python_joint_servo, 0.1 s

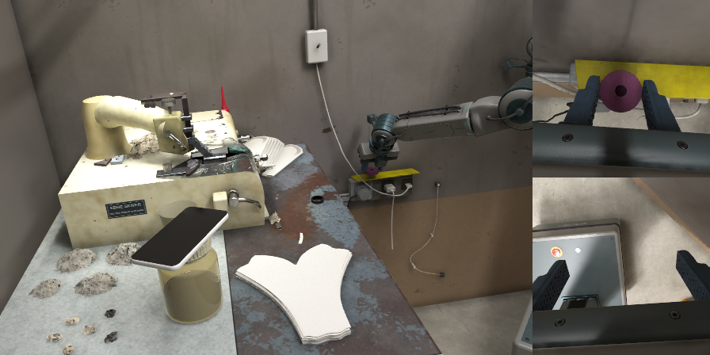R joints -10 0 124 0 -114 0, 359 -240 741, 0 0 -100, 0 -100 0, 110. L joints 32 -6 43 27 -50 -58, 733 74 614, 42 -45 -79, -73 -68 0, 43. Torso joints 730. Camera 117 1360 1212, 58 -71 -40, -79 -60 -8
right.servo_j([-0.171, -0.001, 2.159, -0.002, -1.987, -0.001])
right.gripper.move(0.110)
left.servo_j([0.558, -0.105, 0.742, 0.480, -0.868, -1.019])
left.gripper.move(0.043)
torso.move(0.730)

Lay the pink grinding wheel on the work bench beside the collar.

right.servo_j([-0.171, -0.001, 2.157, -0.002, -1.987, -0.001])
left.servo_j([0.518, -0.097, 0.848, 0.467, -0.930, -0.991])
left.gripper.move(0.038)
